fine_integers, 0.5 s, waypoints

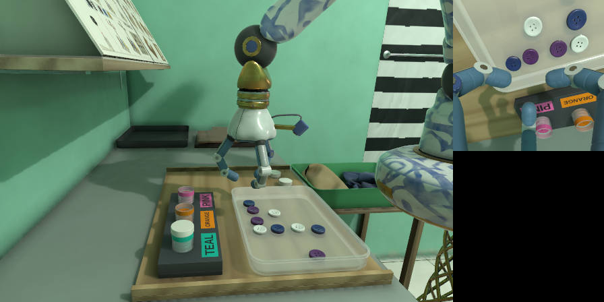R 522 74 876, 0 0 -100, 66 75 0, 42, tips 0 -29 133, 25 14 133, -25 15 133. Base. Camera 570 592 1092, 0 -96 -28, -100 0 2
52175,7413,87573,11141,29347,10,4191,0,-2888,13305,2502,1446,13313,-2491,1499,13301,0,0,0

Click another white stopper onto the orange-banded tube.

42027,-6297,85798,8349,30280,-42,4265,0,-2881,13305,2518,1435,13303,-2501,1503,13293,2,-1,0
